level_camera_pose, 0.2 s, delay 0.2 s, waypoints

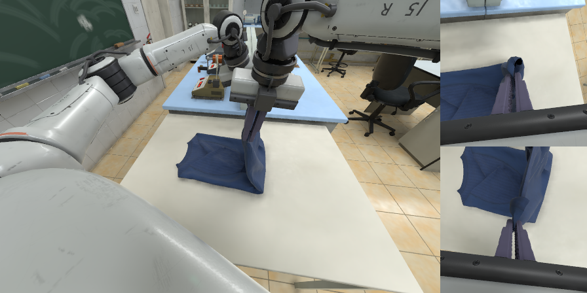R 78 267 300, -6 99 14, 99 8 -13, 6. L 120 287 499, 40 90 20, 91 -35 -23, 7. Base. Head 32 46. Camera 1334, 0 72 70, 100 0 0
R520567325494599514599508487006 L530572375540590520591465477007 B500500500 E500500

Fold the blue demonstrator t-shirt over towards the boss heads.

R523567324495599514598508483007 L536572373540590518590465474008 B500500519 E497500
